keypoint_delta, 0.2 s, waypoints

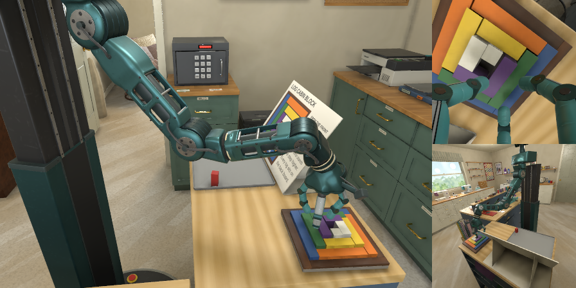R 266 511 591, 1 100 -1, -99 1 -11, 47, tips 0 -32 152, 27 16 152, -27 16 152. Base. Camera 589, 0 46 89, 100 0 0

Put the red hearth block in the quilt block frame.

R466485530492500510509500493t500503500i497498500m503498500
